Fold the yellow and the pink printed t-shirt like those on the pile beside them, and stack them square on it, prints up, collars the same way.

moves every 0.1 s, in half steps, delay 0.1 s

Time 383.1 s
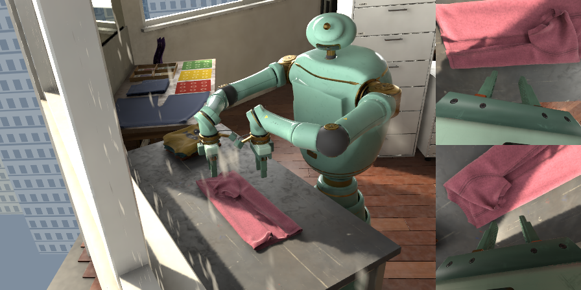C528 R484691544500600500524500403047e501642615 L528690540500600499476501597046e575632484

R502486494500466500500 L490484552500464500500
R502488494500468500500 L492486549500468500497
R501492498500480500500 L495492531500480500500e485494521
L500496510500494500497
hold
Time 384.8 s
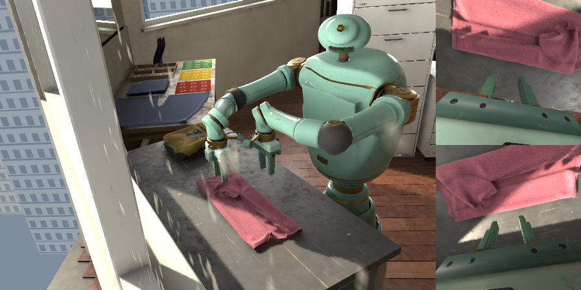C528 R493688527500600500547500412044e510641599 L535687535501600500453500588043e575627479

B500559500
B500559500
B500557500
B500553499
B500548499
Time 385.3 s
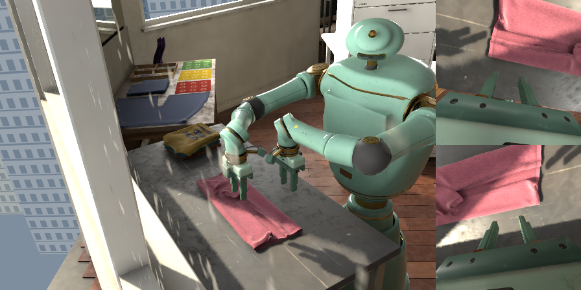C528 R508688500500600500547500412044e525641572 L550687508501600500453500588043e590627451

B500540500
B500530500
B500519500
B500509500
hold
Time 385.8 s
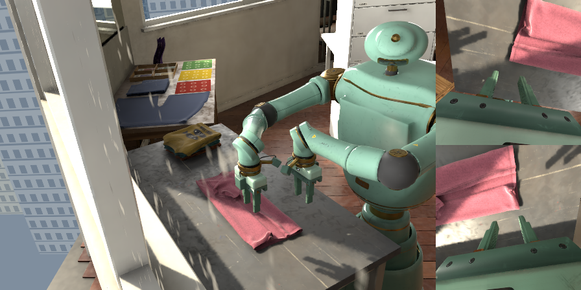C528 R516688485500600500547500412044e534641556 L558687493500600500453500588043e599627435

hold
hold
hold
hold
hold
R505532493502500501500 L493532503502500501500
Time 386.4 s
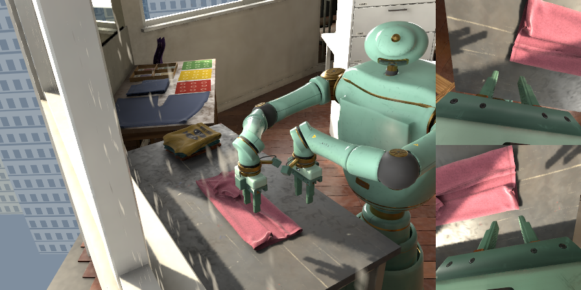C528 R516688485500600500547500412044e534641555 L557687493501600500453500588043e599627434

R510566485505500503497 L485566504505500503500
R512582479505500503500 L480582503505500503500
R512580479505500503500 L479580505505498503497
R512580484505500503500 L481580506507498505500
R512578484504500505500 L484578506507500505500
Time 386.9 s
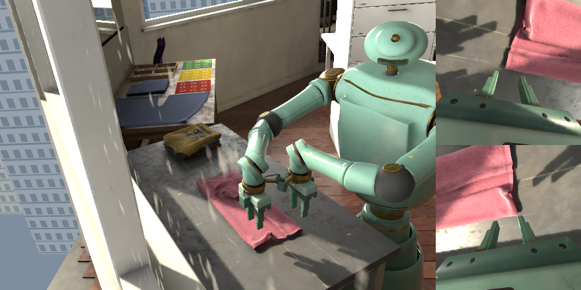C528 R518704482499600504547504412041e539649549 L553703494499600503452497588043e599639436

R508572489 L490572503
R503562495 L496564502
R500544500 L500544503
R500526500 L502526501
R500512500 L503512500
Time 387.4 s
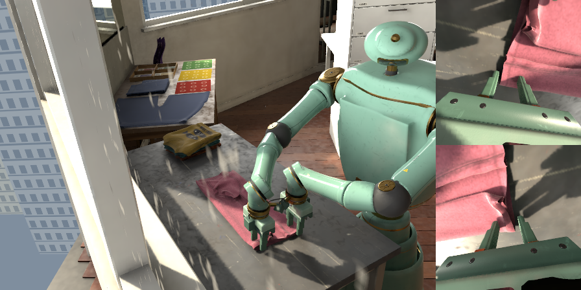C528 R520722479497600506547507412041e546656544 L551721495498600506453493588040e600652439

R499504502500500500500
hold
hold
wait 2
R502504501
hold
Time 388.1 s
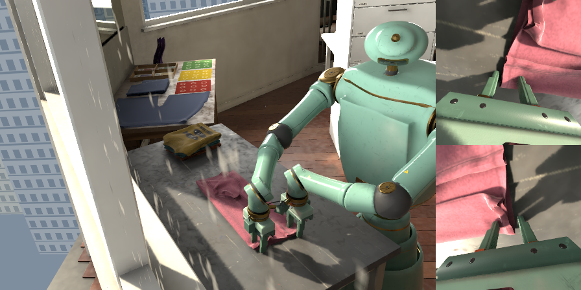C528 R520723479497600506547507412041e546657543 L551722495497600506452493588040e601653439

R500504500
hold
hold
R502504501498500499495 L500502500498500499495
R502504501498500499490 L500502500498500499490
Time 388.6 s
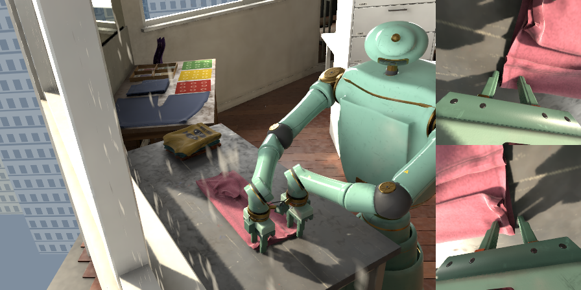C528 R520724479496600506547507412038e546657543 L551722495497600506452493588040e601653439

hold
R501506498498500499490 L502502497498500499492
R501506498498500499490
R503506500498500499497 L501504498498500499496
hold
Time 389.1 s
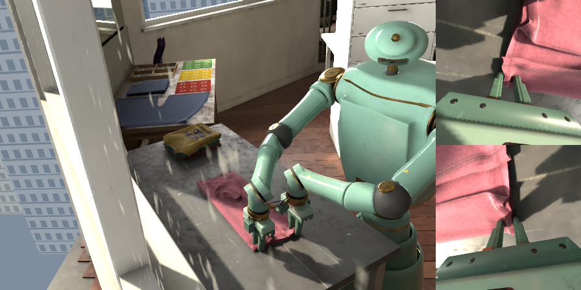C528 R520723479496600506547507412021e546657543 L551722495497600506452493588019e600653439

R501506498497500498493 L501504498498500499494
hold
R503506500500500497496 L500504497498500499496
L501504496497500498500
R501508498498500499495 L502504497497500498495
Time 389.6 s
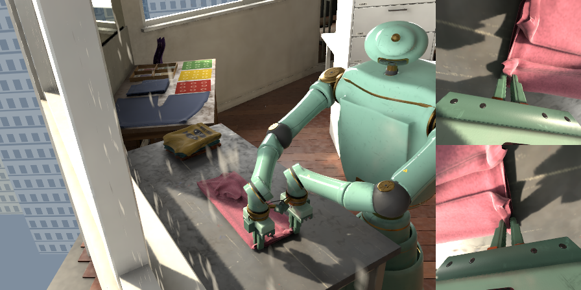C528 R520723479497600505548506412011e546657544 L551722495497600505453494588010e600653439

R501508498497500498495 L502504497498500499495
L501506498
L501506498498500499500
hold
L501506498498500499490
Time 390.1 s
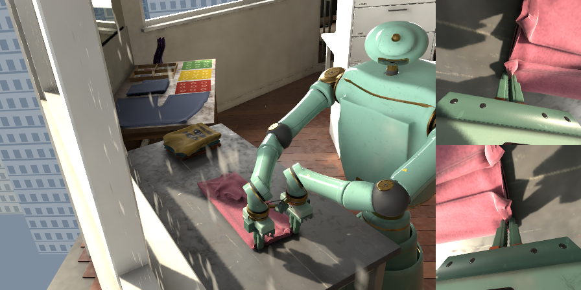C528 R520723479498600504548505412006e546657544 L551722495497600504453495588005e600652440

hold
hold
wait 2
R499488504494500498500 L499490502495500497500
R496470509491500496500 L494472508492500494500
R491458520493500495490 L488460521
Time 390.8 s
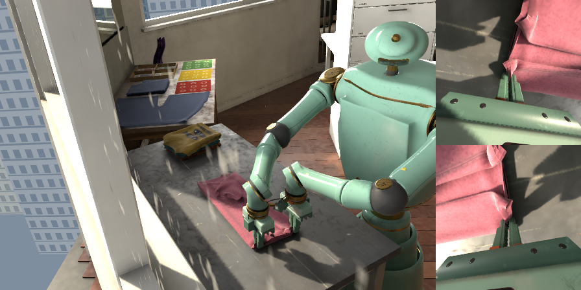C528 R520722479499600501548502412006e545657546 L551720495499600502453498588004e599651441

R489454526 L488456528
R486456530 L486456530
R484458530 L485458528e483480524
R482460532 L484462530e483484527
R485464531 L484464533
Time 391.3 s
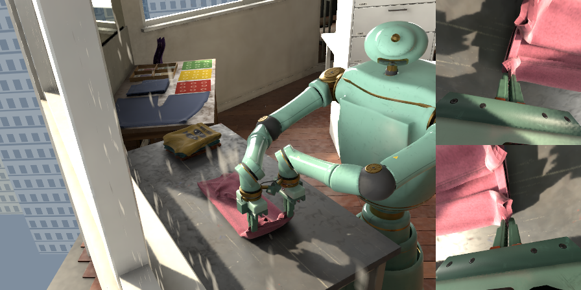C528 R516710487500600499548499412005e538654555 L547709502500600500453500588004e593644447

R487466532 L484466533
R484466533e481478531 L485468531
R481466533 L482466532
R484470530 L484468530
R492480519 L492480519
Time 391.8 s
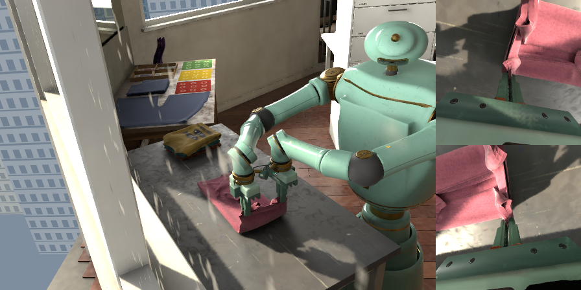C528 R511701495500600499548499412005e533649564 L542700511500600500453500588004e589639455

hold
hold
hold
hold
hold
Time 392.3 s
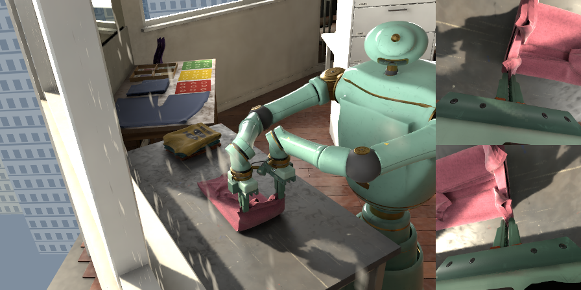C528 R510700497501600500548500412005e532648566 L541698512500600500453500588004e588637457

hold
B500498500
B500492500
B500483500
B500474500
L499500504498498499500 B500466500
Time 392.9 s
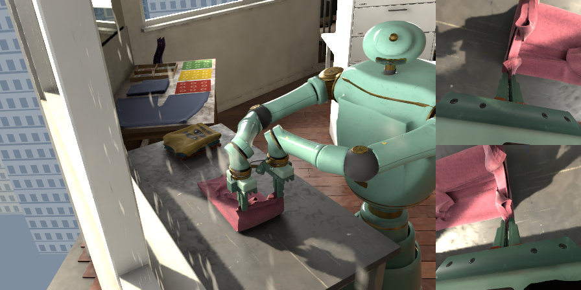C528 R509700499500600500548500412005e530648569 L540698515500600500453499588004e586637460

B500459500
B500453499
B500448499
B500443500
B500442500
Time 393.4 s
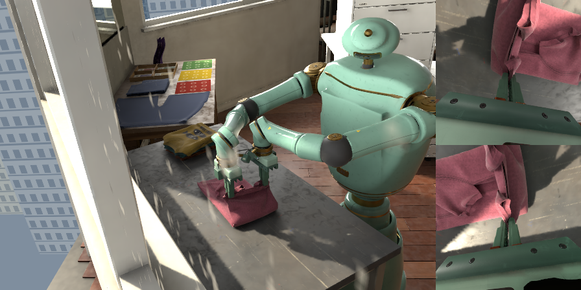C528 R498700520500600500547500412005e519648590 L529698536500600500452500588004e575637481

B500441499
B500442499
B500445500
B500449500
B500454499
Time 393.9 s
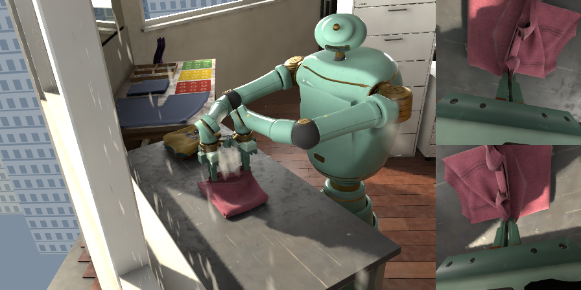C528 R483700548501600500547499412005e504648617 L514698564500600500452500588004e560637508

B500460499
B500468500
B500477500
L502498497 B500485500
hold
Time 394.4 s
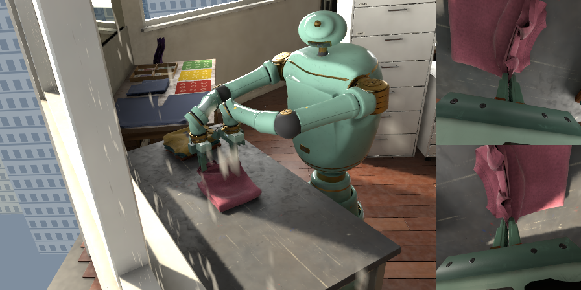C528 R473700566501600500547499412005e495648635 L504698581500600500453501588004e551637526

hold
hold
hold
hold
hold
